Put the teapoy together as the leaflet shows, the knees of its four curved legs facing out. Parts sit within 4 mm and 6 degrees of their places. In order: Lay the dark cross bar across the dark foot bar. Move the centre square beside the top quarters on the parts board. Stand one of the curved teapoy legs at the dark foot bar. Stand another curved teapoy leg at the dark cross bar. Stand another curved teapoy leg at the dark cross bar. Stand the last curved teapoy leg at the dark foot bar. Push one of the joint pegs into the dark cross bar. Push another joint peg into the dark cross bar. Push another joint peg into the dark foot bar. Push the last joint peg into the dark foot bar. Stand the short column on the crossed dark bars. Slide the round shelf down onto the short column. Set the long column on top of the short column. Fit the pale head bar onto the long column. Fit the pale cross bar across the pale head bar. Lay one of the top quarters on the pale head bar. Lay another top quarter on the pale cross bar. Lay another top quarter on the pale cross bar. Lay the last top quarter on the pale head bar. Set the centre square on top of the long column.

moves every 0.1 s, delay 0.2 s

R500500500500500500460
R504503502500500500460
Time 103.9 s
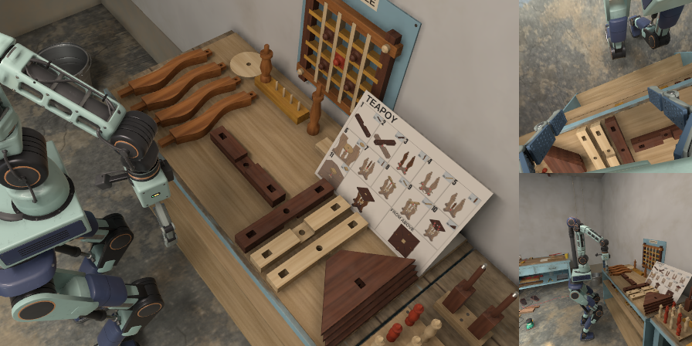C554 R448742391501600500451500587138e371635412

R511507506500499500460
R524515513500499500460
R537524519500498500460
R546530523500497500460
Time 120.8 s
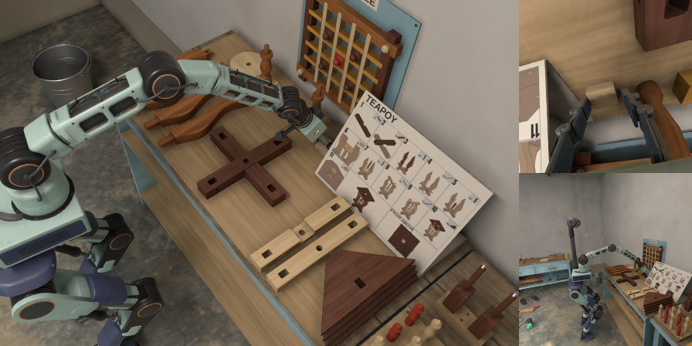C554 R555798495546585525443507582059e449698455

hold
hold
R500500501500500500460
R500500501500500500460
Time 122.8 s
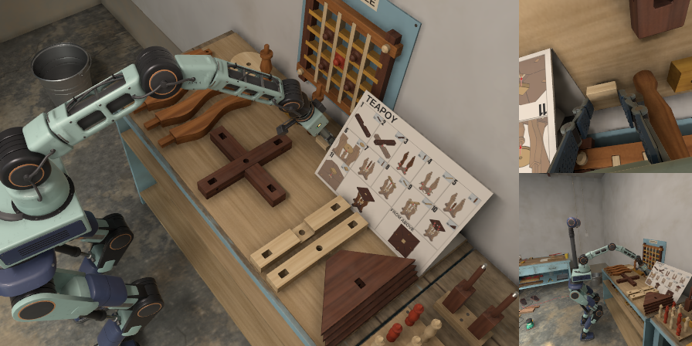C554 R555790495547585524443507582049e448694454

R456481471499514507500e468458508
R461484459499516507500
R472485449499517507500
R486487440500517505500
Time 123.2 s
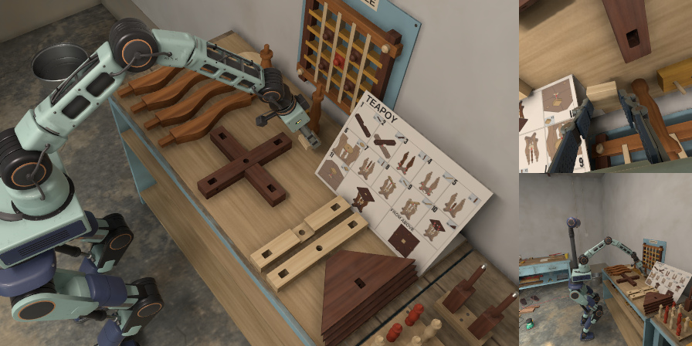C554 R539781485544588517458504591049e437677456

R497489436500516503500
R503490434500516501500
R504489436501516500500
R501490435501517499500
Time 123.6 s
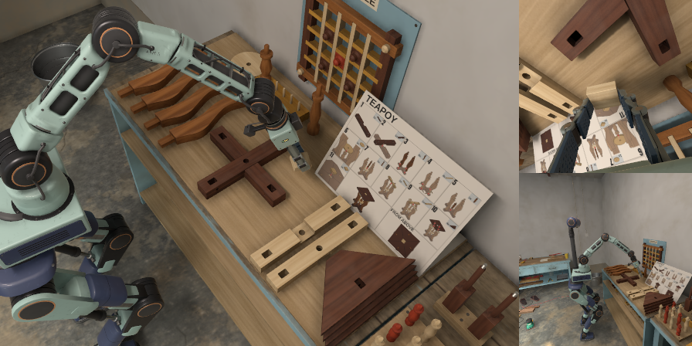C554 R533775459542591507481501598049e431666451

R499490433500517499500
R497491435500518499500
R495493436500519498500
R492497436499520498500
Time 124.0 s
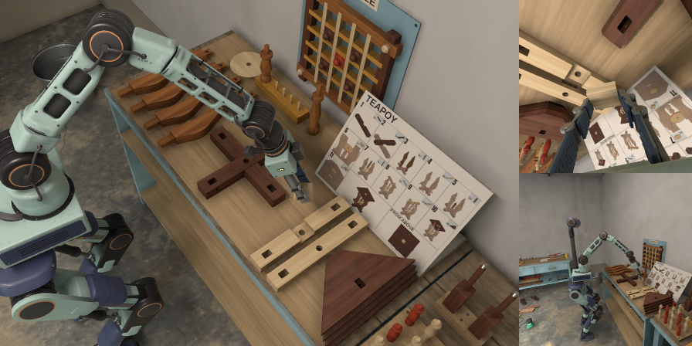C554 R533771434543590499503500600049e430662443

R491501435499522498500
R493509437499523498500e510511504
R494518439498524498500e517520507
R498528444497525498500
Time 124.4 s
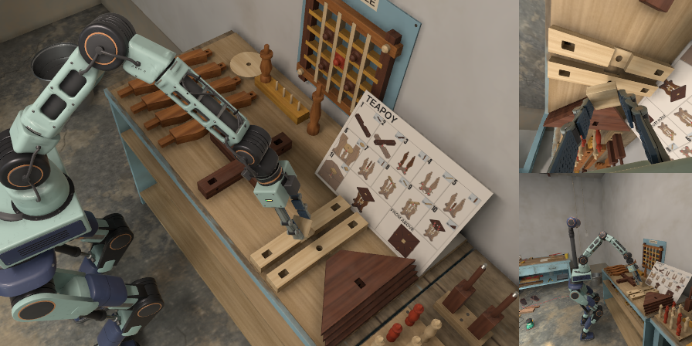C554 R529770402543589484537499593049e430660439

R503535451497525498500
R507540460497522498500
R509539470497518498500
R507529481498512498500
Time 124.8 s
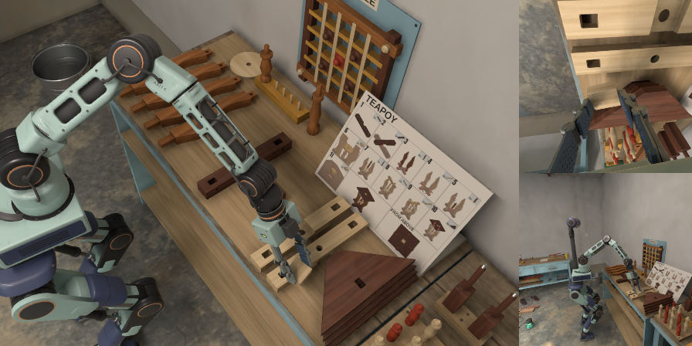C554 R529783379536587467568500573049e441673442

R505519489499507499500
R502508495
hold
hold
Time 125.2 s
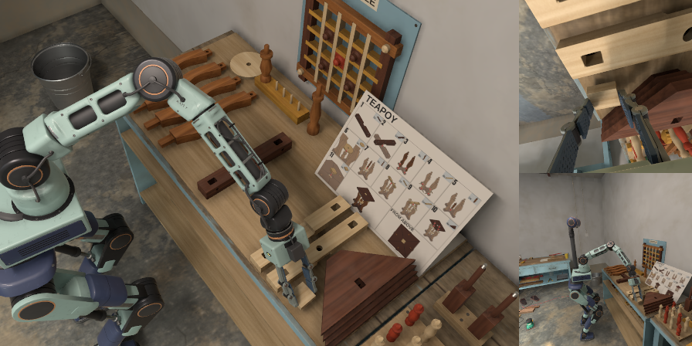C554 R531794371531586459579500561049e450689444

R500499501500500500500
hold
R500501501
R501504501499501502500
R502507501498501503500
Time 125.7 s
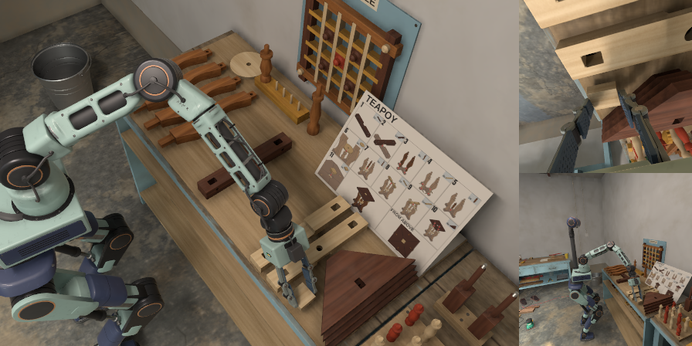C554 R531794371531586459579500561049e450689444

R501510501498501504500
R501511500498501503500
R501510500
R501506500
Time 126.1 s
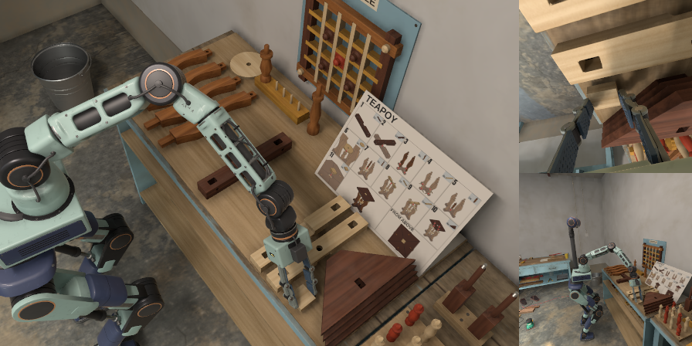C554 R532798371526586457580505560049e451694445

R500502500
hold
hold
R500501501501500501511
hold
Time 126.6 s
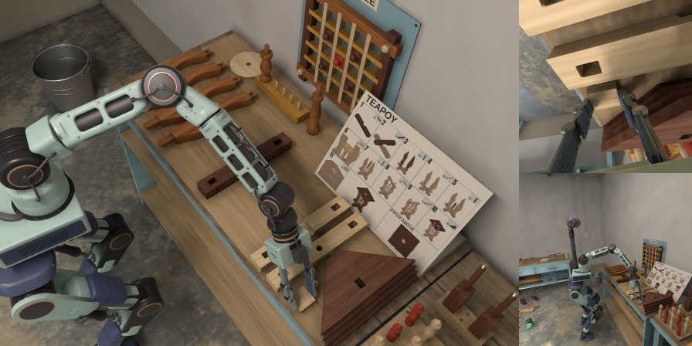C554 R532800371526586456580506559049e452698446

R500501500
hold
R500499500
hold
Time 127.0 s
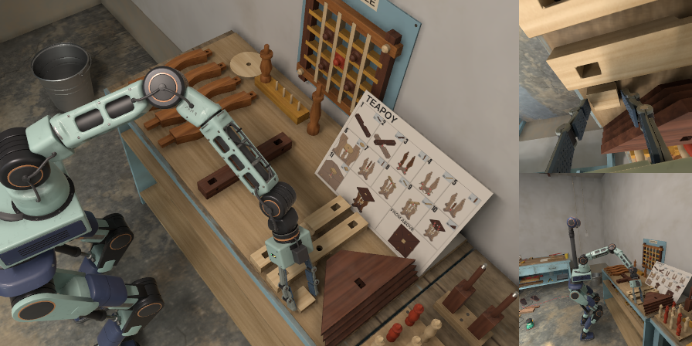C554 R532800371525586456580507559060e452698446

hold
hold
R500495500
R500489500
R498480502500500499500
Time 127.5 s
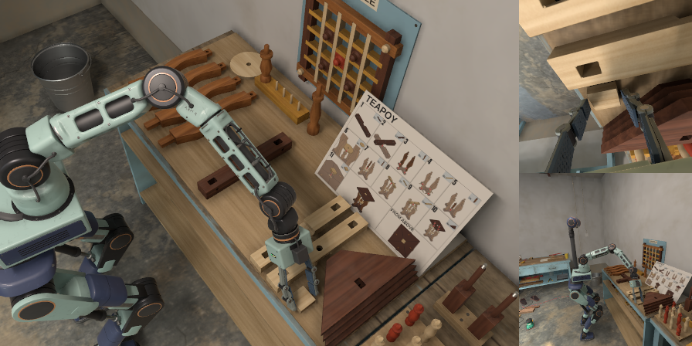C554 R532800371525586456580506559060e452698446

R495474505500500499504
R486476516500499498500
R476482529500499496500
R466488541501499494500
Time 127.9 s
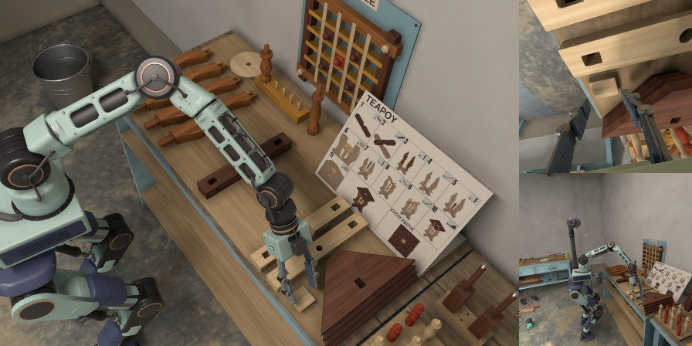C554 R530790373527586457580505560062e450692447

R461492547501499493500
R460494549502499493500
R460494552504499493500
R462495552507500493500
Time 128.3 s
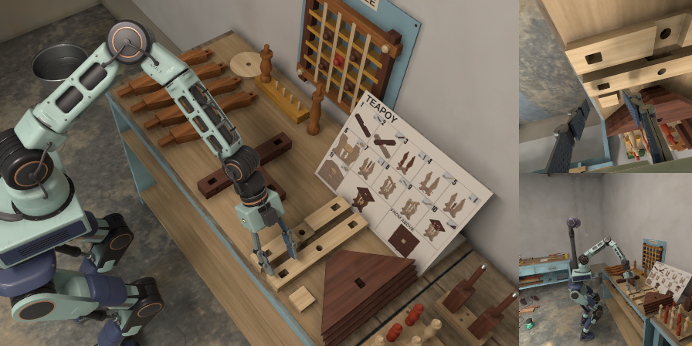C554 R518786389535584458579498561064e436677459

R464496553508500493500
R465497554510501493500
R467498555512502493500
R468498558515502493500
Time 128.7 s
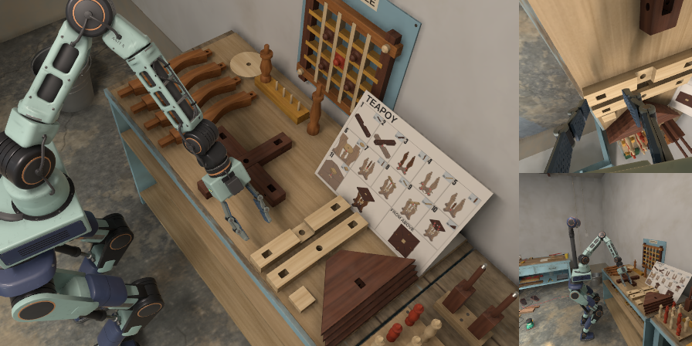C554 R501784413545582466577483561064e417663465

R468498559517503494500
R470498558519504495500
R471498559520504496500
R472496559521505497500
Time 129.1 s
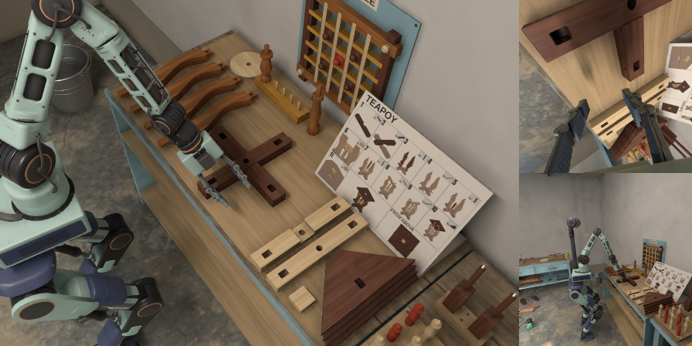C554 R485783441555582484576460551064e403652459

R472495560522506498500
R471495561524507500500
R470495561524508501500
R468494559523509503500
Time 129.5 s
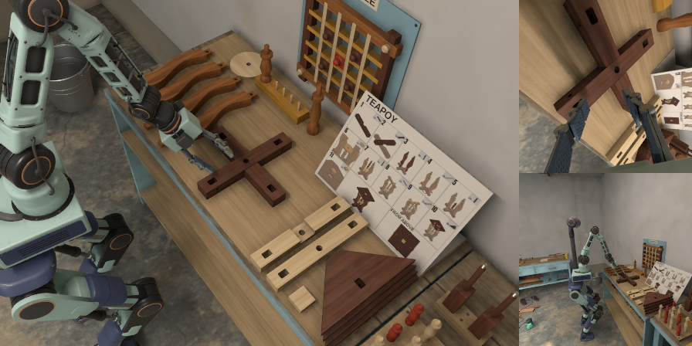C554 R473781467559581505576442529064e399645449

R467495559523510505500
R466496557523511507500
R465498556522512508500
R463500556522512507500
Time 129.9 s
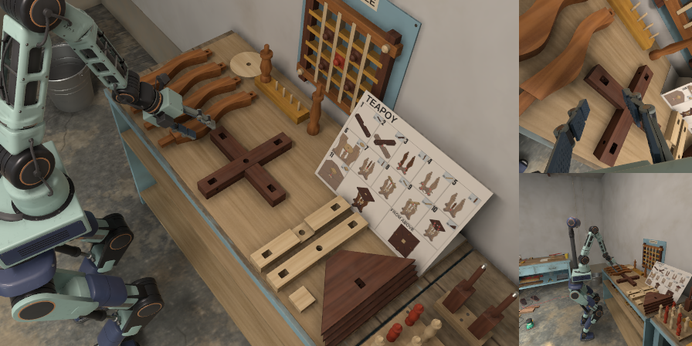C554 R459778492558578524581441497064e397644447

R462503554522512507500
R462505553522513506500
R462508553521513506500
R462510553521513505500
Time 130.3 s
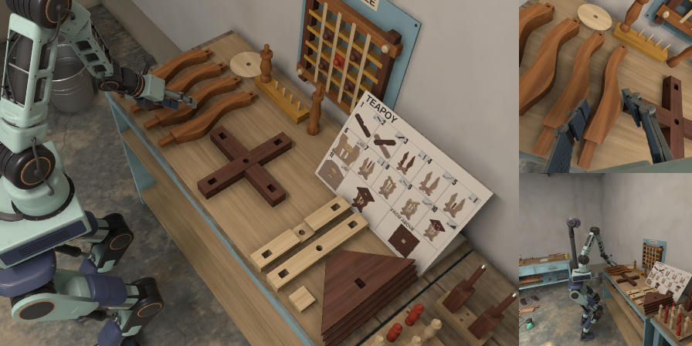C554 R443779516556573538582456464064e398647453

R463512552521513504500e499531545
R463513551521513503500
R463514551521513502500
R469513544518512502500
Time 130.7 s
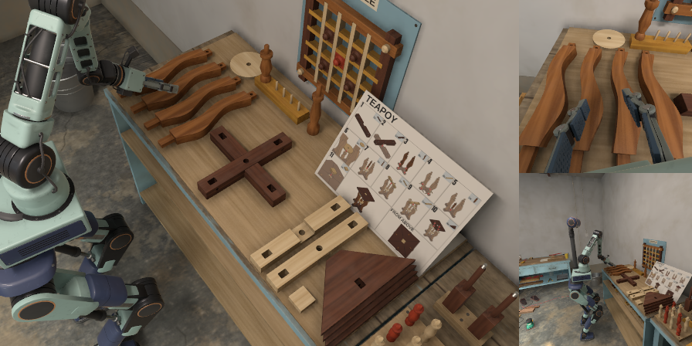C554 R427783540561563548574477437064e400657470

R474511537515510501500
R483506524510506501500
R490504514506503501500
R496501507503501500500
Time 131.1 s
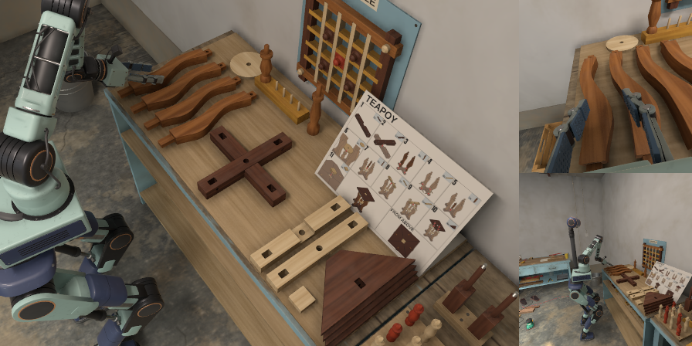C554 R414788558568552552562496422064e395674488

hold
R500500500
hold
R501501500
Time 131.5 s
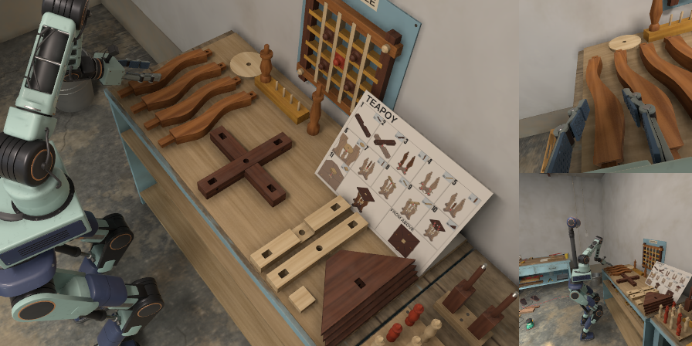C554 R412789561569550552560500420064e393678492

R503505503501500500500
R505510505
R505514505501499500500
R504516504
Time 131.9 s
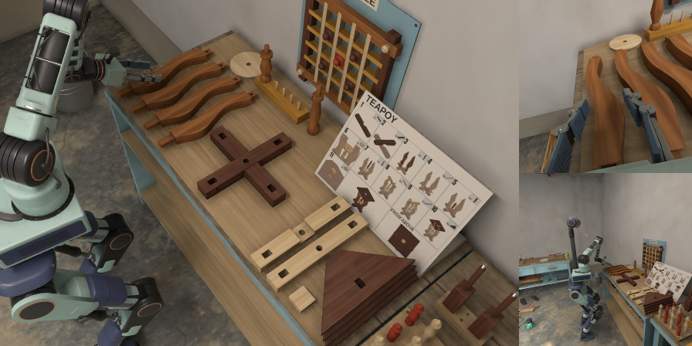C554 R413790562569549553561500420064e394679492

R504516503
R503515502
R502513501
R501510501
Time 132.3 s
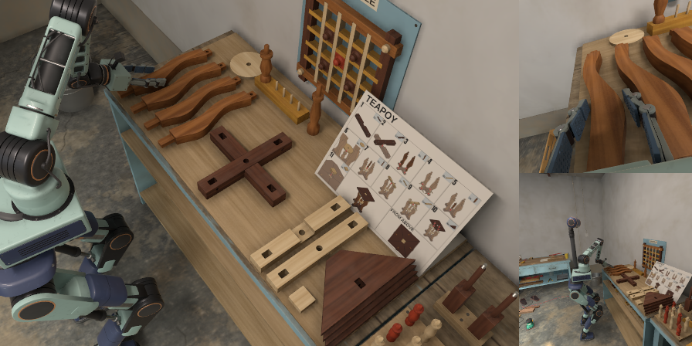C554 R415796563569549554561501421064e395685495

R500506501
hold
hold
R500500500500500500460
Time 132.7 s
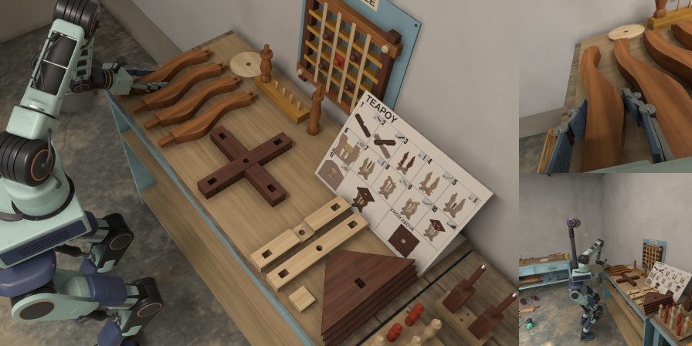C554 R416800564569549554561501421064e395689497

R500500500500500500460
R500500500500500500460
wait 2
R500500500500500500460
R500500500500500500490
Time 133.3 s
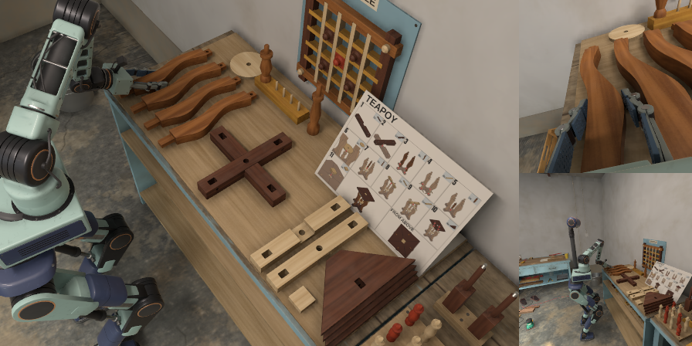C554 R416800564569549554561501421057e395689497

R500500500500500500490
R500500500500500500490
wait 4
R500495500
R500490500
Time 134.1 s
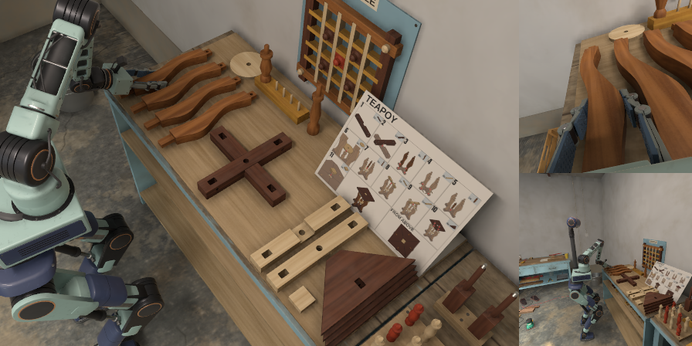C554 R416800564569549554561501421055e395689497

R501480500
R502472499500499499500
R509467497497494496500
R519467494492488493500
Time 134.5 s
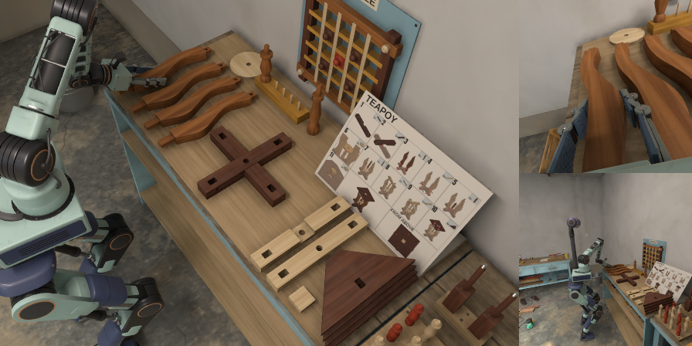C554 R416795564568550554562501421055e395685495

R533467490485480489500
R544467487480473485500
R548467485477469483500
R547468485476469483500
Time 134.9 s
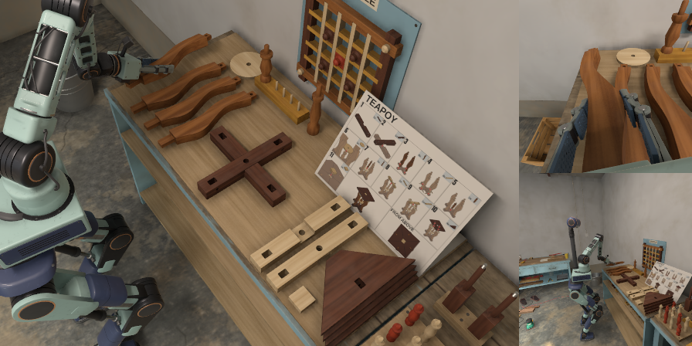C554 R426781560560552560577480440055e399670483

R545468487476470481500
R541469488478470480500
R535467488478470480500
R532463487477471480500
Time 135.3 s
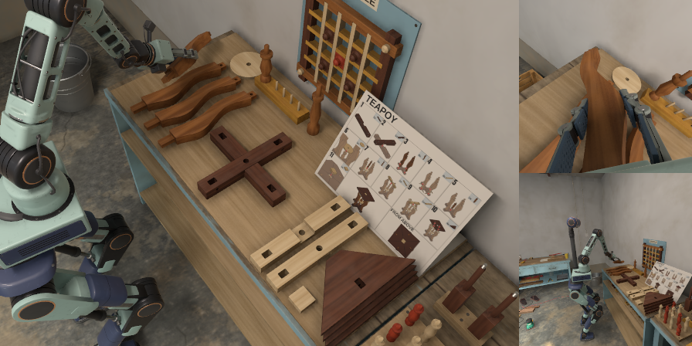C554 R446767554545562564583445496055e402653463

R526458485476471480500
R521455480476471479500
R516455471476471479500e489486472
R513457464476470479500e493487468
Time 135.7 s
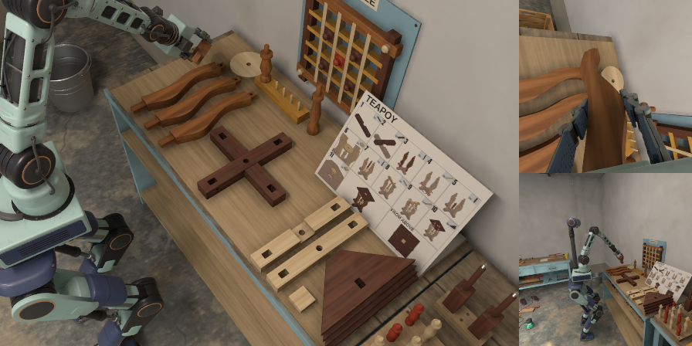C554 R458753548537573558559434546055e397645452

R513465457477469481500e492489470
R511475453477468482500e491491473
R511489449478467483500e491493476
R512499446478466483500e491495480
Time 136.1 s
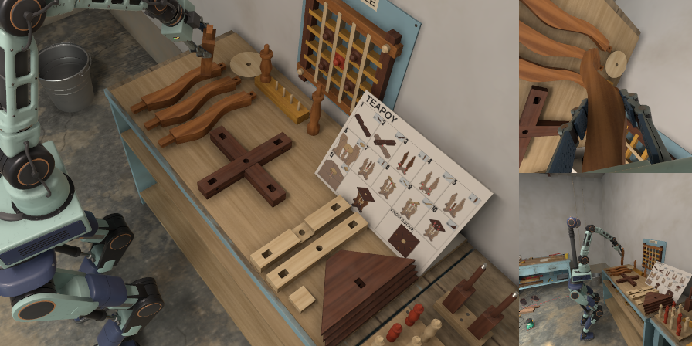C554 R465734530537582543502453588055e392640439

R512506450480469485500e493497484
R511509458484474488500e495498489
R508508472489482492500
R504504482493489495500
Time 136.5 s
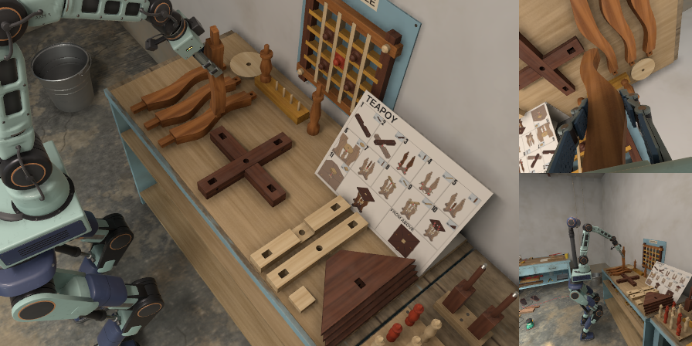C554 R470734508540586533452488587055e387637429

R501502492496495497500
R501500498
hold
R500499500500499500500
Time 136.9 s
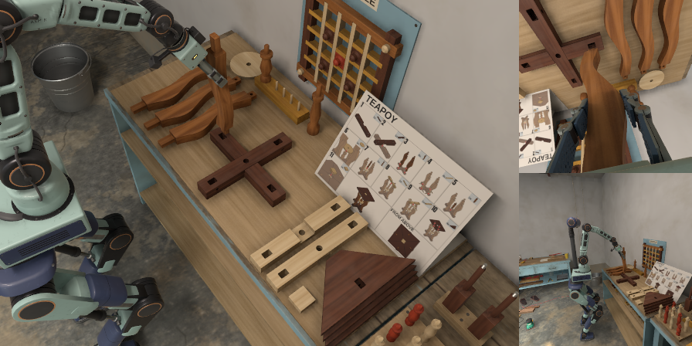C554 R472736501541586531440500580055e386636427

hold
hold
R499502500499500501500
R499505499499500502500
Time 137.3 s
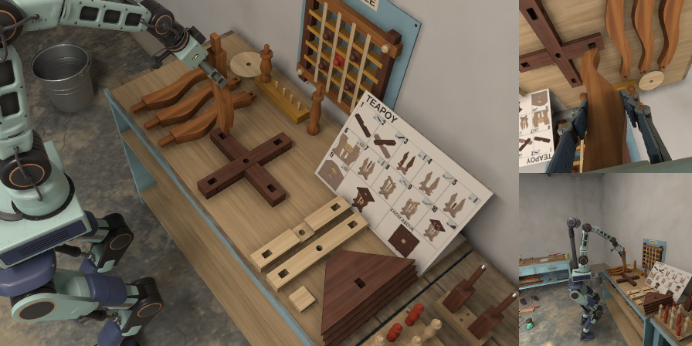C554 R472736501540586531439500579055e386636427

R499508500500500502500
R499509499500500502500
R499510499
R500511500
